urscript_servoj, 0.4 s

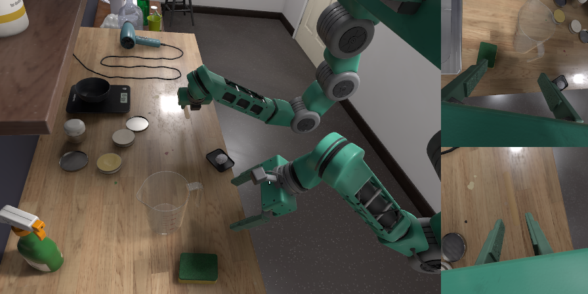R joints 5 -20 26 106 97 132 23, 370 -398 55, 3 -55 -84, -100 -5 0, 41. L joints -19 -52 48 132 142 115 -30, 335 116 198, 54 -20 -82, -23 -97 8, 104. Torso joints 544. Base. Camera 529 439 749, -25 -65 -72, -97 19 16
servoj([0.0829, -0.3415, 0.4618, 1.8437, 1.6983, 2.3094, 0.3965]) # right
rq_move(154) # right
servoj([-0.3394, -0.9029, 0.8321, 2.3113, 2.4854, 1.9999, -0.5269]) # left
rq_move(0) # left
set_torso([0.544])
set_base([0.000, 0.000, 0.0000])

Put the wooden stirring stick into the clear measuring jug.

servoj([0.1049, -0.3107, 0.3734, 1.7982, 1.8147, 2.1504, 0.5375]) # right
